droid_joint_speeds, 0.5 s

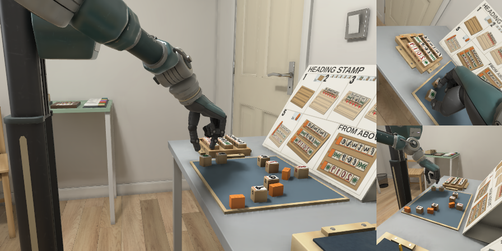R joints 25 82 -60 133 31 -42 49, 380 -222 62, -1 0 -100, 93 36 -1, 16, tips 15 25 124, 15 70 126, 7 43 74, -10 40 66, -22 39 60. Torso joints 728. Base. Camera 196 -936 263, 19 96 -20, 98 -19 0

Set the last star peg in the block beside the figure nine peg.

[-0.06, -0.07, -0.03, -0.08, -0.12, 0.05, 0.04, 0.80, 0.000, -0.003, 0.002, 0.000, 0.003, 0.000, 0.000, 0.000, 0.000, 0.000, 0.000, 0.000, 0.000, 0.000, 0.000, 0.000, 0.000, 0.000, 0.000]
